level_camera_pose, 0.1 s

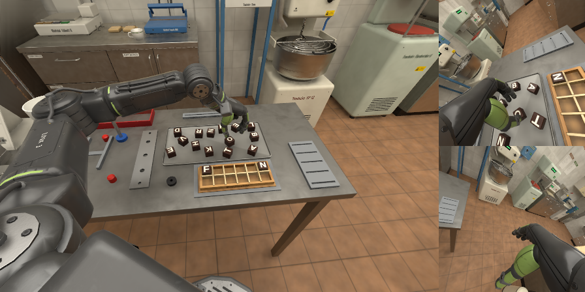R 533 136 67, 0 100 0, 45 0 89, 96, tips 15 -12 123, 21 106 124, 4 106 125, -13 107 122, -28 104 102. L 48 405 450, 1 100 0, -87 1 -50, 36, tips 15 -21 125, 24 -72 126, 6 -72 126, -10 -40 66, -21 -39 59. Base. Head 27 47. Camera 484, 0 73 69, 100 0 0
R633534267500600500545500589096t500500500i500500500m500500500r500500500l500500500 L512601362501600500413501450036t500500500i500500500m500500500r500500500l500500500 B500500500 E500500

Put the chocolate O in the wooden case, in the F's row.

L509605366501600500416501446036t500501500
